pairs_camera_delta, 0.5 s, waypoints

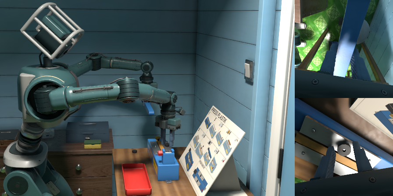R 91 203 1810, -1 98 21, 79 14 -60, 33. L -3 33 2245, -1 98 21, 99 -1 12, 25. Base. Camera 1477, 2 -98 -21

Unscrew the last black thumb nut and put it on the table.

R: position x=-1 y=+0 z=+0 rotation rx=-1.1 ry=+66.6 rz=+14.1 | L: position x=+0 y=-1 z=-1 grip=-25 | base forward=+0 left=+0 turn_left=+0.0
